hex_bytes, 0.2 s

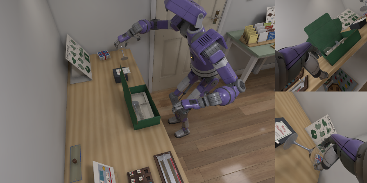R -162 796 1353, -26 90 34, -92 -13 -36, 65, tips 14 7 124, 24 86 125, 6 88 125, -11 43 55. L 245 876 684, -42 91 2, 91 42 -3, 65, tips 15 -7 124, 21 -87 125, 4 -87 126, -13 -88 122. Base. Camera 1820, -2 71 70, 100 2 0

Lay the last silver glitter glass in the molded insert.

95573778084F91E83F7AD800800800800800800800800800800800800800800800800800800537800800800800800800800800800800800800800800800
